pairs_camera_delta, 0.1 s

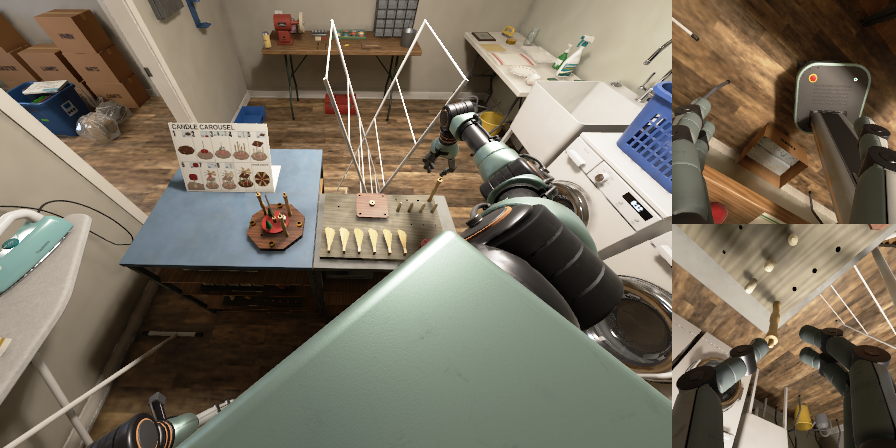R 384 -205 856, 14 47 87, -74 -54 41, 28, tips 0 -23 145, 12 22 146, -12 22 147. L -310 460 500, -4 59 81, 81 -46 37, 126, tips 0 75 145, 12 -74 147, -12 -74 147. Base. Camera 1597, 0 -57 -82

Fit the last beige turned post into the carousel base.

R: position x=+22 y=+1 z=+6 rotation rx=+1.9 ry=+1.9 rz=+2.9 grip=-1 thumb thumb_x=+0 thumb_y=+0 thumb_z=+0 index index_x=+0 index_y=+0 index_z=+0 middle middle_x=+0 middle_y=+0 middle_z=+0 | L: position x=+0 y=+0 z=+0 rotation rx=+0.0 ry=+0.1 rz=+0.0 | base forward=+0 left=+0 turn_left=+0.0
